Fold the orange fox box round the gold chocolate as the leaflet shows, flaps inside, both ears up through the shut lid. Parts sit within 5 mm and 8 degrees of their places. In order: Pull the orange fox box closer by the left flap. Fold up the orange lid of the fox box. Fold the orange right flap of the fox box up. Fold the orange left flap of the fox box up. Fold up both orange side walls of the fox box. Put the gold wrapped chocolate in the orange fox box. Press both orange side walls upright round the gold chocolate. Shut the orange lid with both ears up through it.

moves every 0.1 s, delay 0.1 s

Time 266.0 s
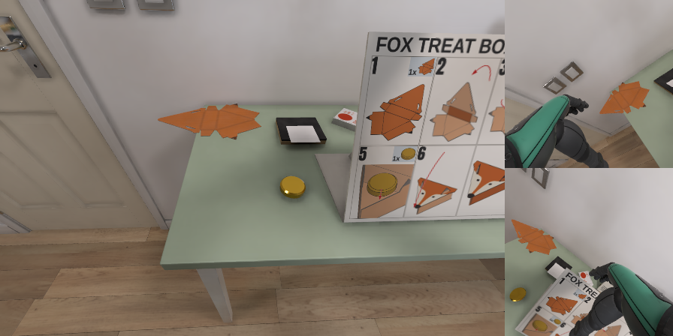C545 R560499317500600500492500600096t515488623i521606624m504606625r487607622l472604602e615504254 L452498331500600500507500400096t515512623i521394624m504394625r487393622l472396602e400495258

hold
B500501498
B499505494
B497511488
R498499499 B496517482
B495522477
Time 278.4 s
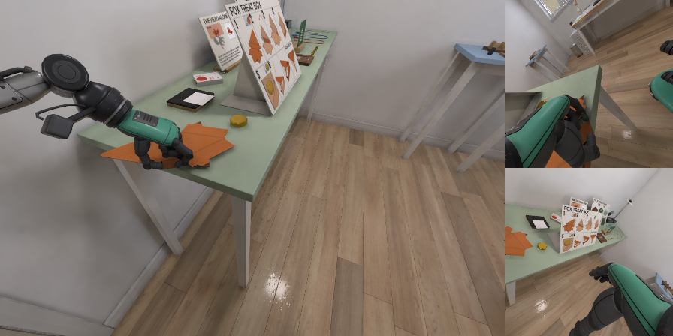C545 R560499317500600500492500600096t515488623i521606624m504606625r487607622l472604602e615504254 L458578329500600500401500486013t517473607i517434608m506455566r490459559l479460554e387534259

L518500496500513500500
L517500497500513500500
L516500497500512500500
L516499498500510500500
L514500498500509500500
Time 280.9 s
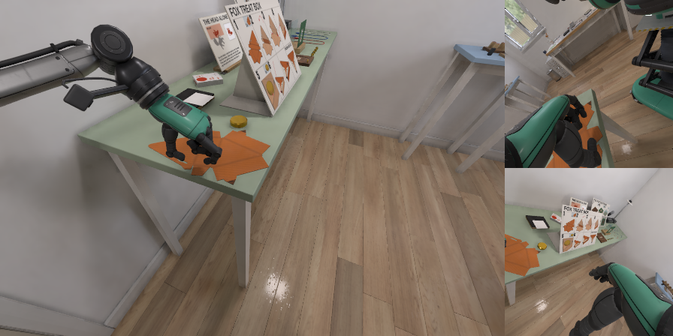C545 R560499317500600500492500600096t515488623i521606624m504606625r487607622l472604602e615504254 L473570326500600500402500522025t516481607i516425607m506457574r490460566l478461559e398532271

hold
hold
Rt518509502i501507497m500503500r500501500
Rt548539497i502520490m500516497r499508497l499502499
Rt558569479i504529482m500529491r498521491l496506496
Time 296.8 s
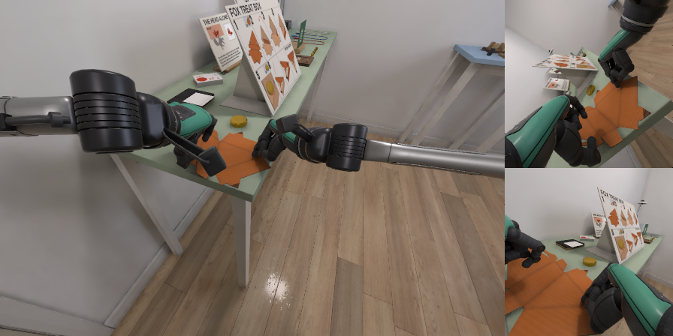C545 R506577341442579517492474596000t521544580i519540622m506544575r490540566l478539560e611535272 L474565330485593534457525413021t516478607i517428607m506457571r490460563l479461557e392517262

Ri498508503 Lr500500502
Ll500500501
L500500503499500501500t500502501i500498501
R500505501 L501495513494496503500t499507508i500496507e513488511
R500504502i498508503e499499501 L502490524489492506500e525481520
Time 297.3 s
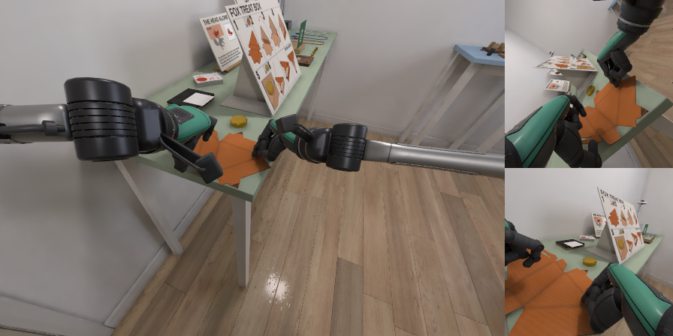C545 R506577341442579517492474596000t521544580i518541622m506544575r490540566l478539560e611535272 L474565330484593533457524413031t516485608i516421608m506457574r490460566l479461559e391517261

Re499499502 L503488530487491507500i499495506e532481524
L503489530486491507500i499497503
L502488530486491507500
L502492530486491508500
Ri498505502 L502497531487490508500
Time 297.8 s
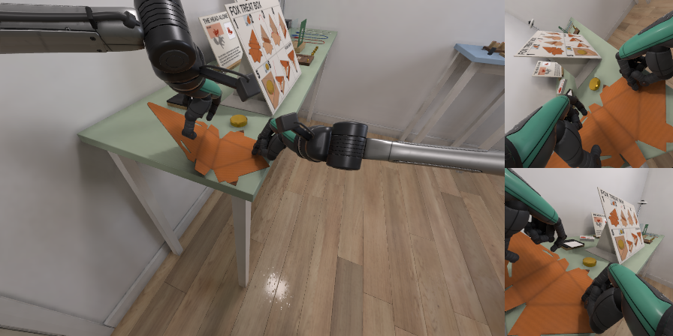C545 R506576341442580517492474596000t521544580i518543623m506544575r490540566l478539560e611533272 L475558344469595505471495404039t515490615i515416616m506457574r490460566l479461559e407509273

L501501532487490507500
L499507532487491507500
L498512529487491507500
L496519519488491508500e546512514
L495524510489491507500
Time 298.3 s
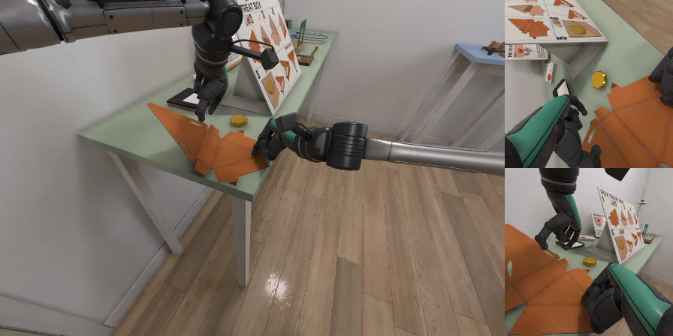C545 R505576341442580517492474596000t521544580i518543623m506544575r490540566l478539560e611533272 L475561357458587474490467406039t515490615i515416616m506457574r490460566l479461559e432512284

L496516504493494504500
L498507501
Ri498506502
hold
L500502501
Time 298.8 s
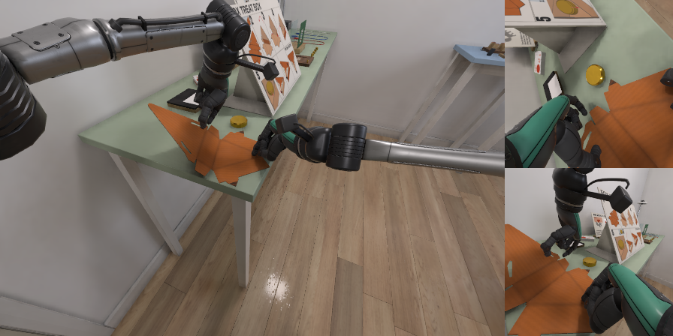C545 R505577341442579517492474596000t521544580i518543623m506544575r490540566l478539560e611534272 L474567358456582464499459409039t515490615i515416616m506457574r490460566l479461559e443516287

L502509503500503501500
L504516504500505500500
L503513496
L501504489500501500500
L503496490
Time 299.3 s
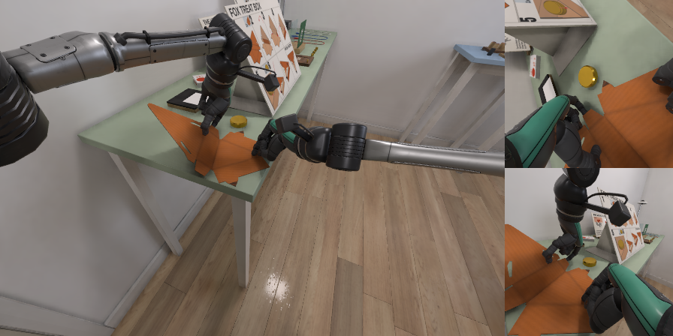C545 R505577341442579517492474596000t521544580i518543623m506544575r490540566l478539560e611534272 L475571357454582466495459409039t515490615i515416616m506457574r490460566l479461559e442518287

L508494495
L511494497502501500500
Ri498505502 L511495495503502499500
L508496492504502497500
L506497490505503496500e482489494
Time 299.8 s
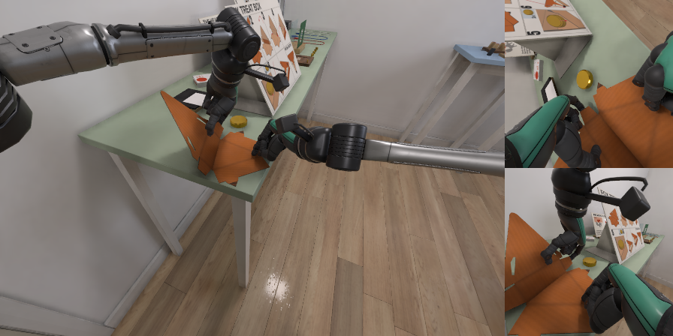C545 R505577341442579517492474596000t521544580i518543623m506544575r490540566l478539560e611534272 L479568354454584470492462408040t515490615i515415616m506457574r490460566l479461559e439516286

Ri498507502 L504498489505504494500e477490493
Ri498508502 L501500487505504492500
L498502487505504491500i501501499
L495503487504504492500i501502499
L494504488503503493500
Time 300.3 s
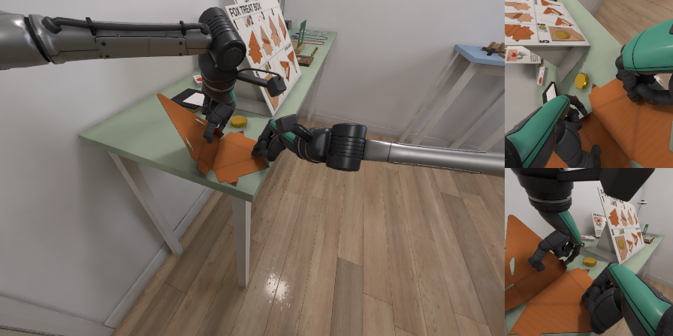C545 R505577341442579517492474596000t521544580i518545623m506544575r490540566l478539560e611534272 L480569348464591482482474405039t515490615i515415616m506457574r490460566l479461559e426512283

L493505489502503494500i500501500
Ri498507502 L493506492500502496500
L494505493
Ri498508502 L498496492
L501486490501500500500t500497496i500503496
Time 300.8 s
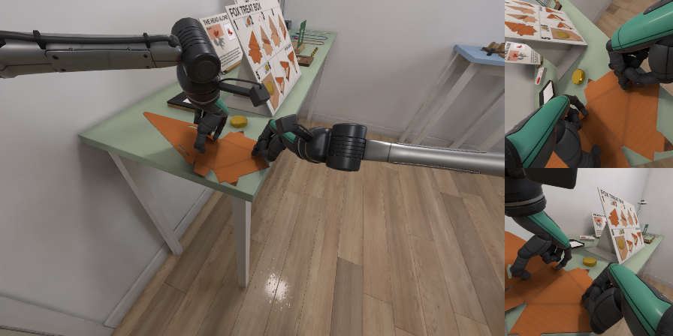C545 R505577341442579517492474596000t521544580i518545624m506544575r490540566l478539560e611534272 L477571343470594485476478405039t515490615i515417616m506457574r490460566l479461559e415514279

Ri498508502 L502480490506502498500t500495493i500505493
Ri498509502 L500481489512505497500t501495493i501504493
L498485485515506496500t500499500i500501500e475492481
L497491481515506496500t500496499i500503499m500500498r500500499l500500499
Ri498510502 L497499480515506496500t500499499i500501499m500500499r499500500l501500500
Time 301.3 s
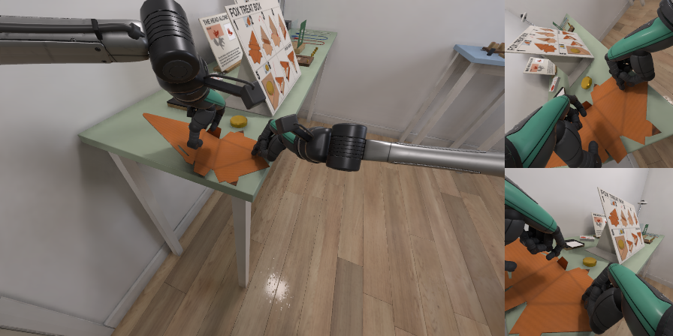C545 R505577341442579517492474596000t521544580i518546624m506544575r490540566l478539560e611534272 L477562337474596505469497405031t515485610i516421610m506457574r490460566l479461559e407510273

L496505479515506496500t501496498i501503498m500500499r500500499l500500499
Ri497510503 L495509479514506495500t501494497i501505497m500500497r500500497l501500497
L495509480513506495500t500501499i500499500m500500501r500500501l500500501
Ri497509502 L497506488508504497500
R501504501 Li499496501r500500502l500500502
